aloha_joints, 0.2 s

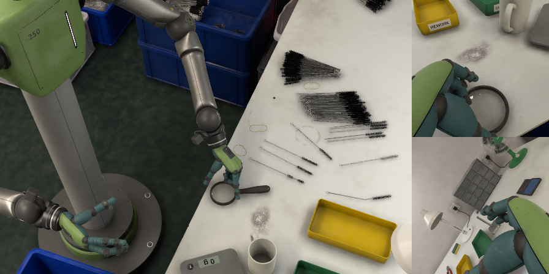R joints -9 29 7 119 49 -23 78, 538 -274 1035, 62 79 0, 78 -61 -8, 96, tips 15 -12 123, 21 106 124, 4 106 125, -13 107 122, -28 104 102. L joints 34 33 -63 80 26 -30 72, 586 99 730, 6 -50 -86, -99 -10 -1, 68, tips 15 10 124, 16 -102 125, 6 -43 74, -10 -40 66, -22 -39 60. Camera 1124 -663 2227, -37 48 -80, 82 57 -4
[0.592, 0.570, -1.105, 1.391, 0.453, -0.522, 1.256, 0.71, 0.015, 0.010, 0.124, 0.016, -0.102, 0.125, 0.006, -0.043, 0.074, -0.010, -0.040, 0.066, -0.022, -0.039, 0.060, -0.165, 0.512, 0.126, 2.075, 0.851, -0.399, 1.360, 1.00, 0.015, -0.012, 0.123, 0.021, 0.106, 0.124, 0.004, 0.106, 0.125, -0.013, 0.107, 0.122, -0.028, 0.104, 0.102]

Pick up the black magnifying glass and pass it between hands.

[0.590, 0.562, -1.106, 1.372, 0.452, -0.510, 1.251, 0.71, 0.015, 0.010, 0.124, 0.015, -0.104, 0.125, 0.006, -0.043, 0.074, -0.010, -0.041, 0.066, -0.021, -0.039, 0.060, -0.165, 0.512, 0.126, 2.074, 0.851, -0.399, 1.360, 1.00, 0.015, -0.012, 0.123, 0.021, 0.106, 0.124, 0.004, 0.106, 0.125, -0.013, 0.107, 0.122, -0.028, 0.104, 0.102]
